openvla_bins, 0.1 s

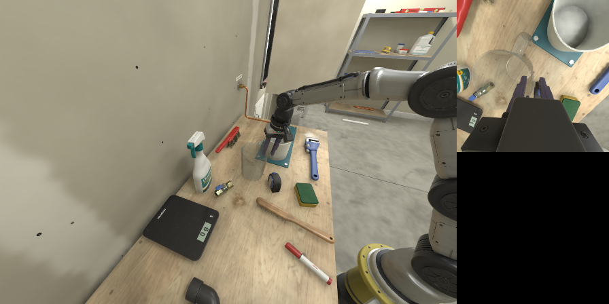R 170 1 649, -7 69 72, 100 3 7, 26. Camera 555, 0 -76 -65

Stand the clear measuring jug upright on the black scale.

128 128 128 128 128 128 75
